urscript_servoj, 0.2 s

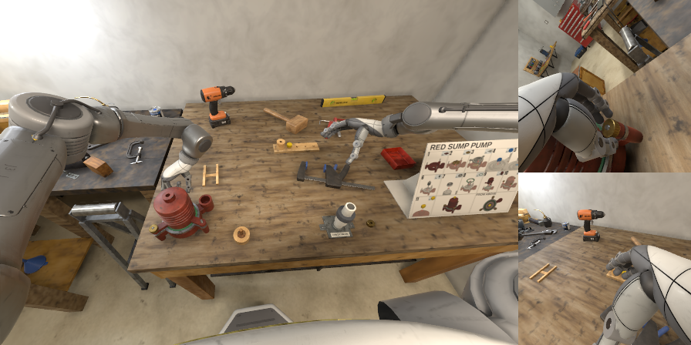R joints 70 94 -86 118 121 -18 17, 577 -332 264, -10 61 -79, 98 17 1, 104, tips 8 -18 128, 25 121 130, 6 121 130, -12 122 126. L joints 84 34 -110 64 -86 95 -39, 596 230 89, -24 0 -97, 18 -98 -4, 31, tips 15 -27 134, 26 -74 136, 7 -74 135, -11 -44 71. Torso joints 894. Base. Camera 134 -13 690, 65 -9 -76, -14 -99 0
servoj([1.2295, 1.6474, -1.5049, 2.0597, 2.1139, -0.3222, 0.3053]) # right
rq_move(0) # right
set_thumb([0.008, -0.018, 0.128]) # right
set_index([0.025, 0.121, 0.130]) # right
set_middle([0.006, 0.121, 0.130]) # right
set_ring([-0.012, 0.122, 0.126]) # right
servoj([1.4724, 0.5904, -1.9271, 1.1242, -1.4929, 1.6550, -0.6750]) # left
rq_move(179) # left
set_thumb([0.015, -0.027, 0.134]) # left
set_index([0.026, -0.074, 0.136]) # left
set_middle([0.007, -0.074, 0.135]) # left
set_ring([-0.011, -0.044, 0.071]) # left
set_torso([0.894])
set_base([0.000, 0.000, 0.0000])

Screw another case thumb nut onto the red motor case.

servoj([1.2285, 1.6474, -1.5039, 2.0590, 2.1161, -0.3226, 0.3031]) # right
set_thumb([0.007, -0.019, 0.128]) # right
set_middle([0.007, 0.121, 0.130]) # right
servoj([1.4679, 0.5871, -1.9277, 1.1234, -1.4968, 1.6493, -0.6725]) # left
set_thumb([0.014, -0.027, 0.134]) # left
